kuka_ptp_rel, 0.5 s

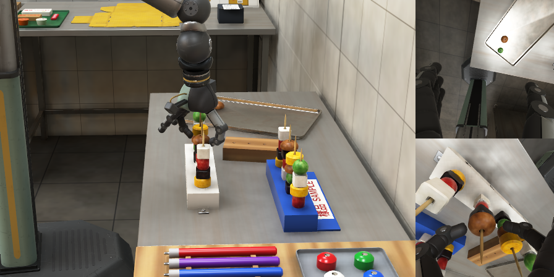R joints 74 83 -101 61 -63 18 -58, 385 -704 120, 9 10 -99, -64 77 3, 51, tips 0 -35 131, 23 102 130, 0 34 133, -23 102 130. L joints 127 1 -110 92 -70 36 -89, 483 -55 404, 0 0 -100, 0 -100 0, 126, tips 0 76 145, 23 -74 147, 0 -74 147, -23 -74 147. Torso joints 849. Base. Camera 111 -2166 717, 18 91 -37, 98 -19 0

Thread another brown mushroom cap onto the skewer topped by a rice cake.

R: PTP_REL {A1 4.71, A2 6.00, A3 4.15, A4 5.84, A5 -6.51, A6 -3.41, A7 0.83}
R: GRIP(51.0)
R: SET_ring({ring_x 0.0, ring_y 1.1, ring_z -0.9})
L: PTP_REL {A1 0.03, A2 0.07, A3 0.08, A4 0.16, A5 -0.01, A6 -0.05, A7 0.11}
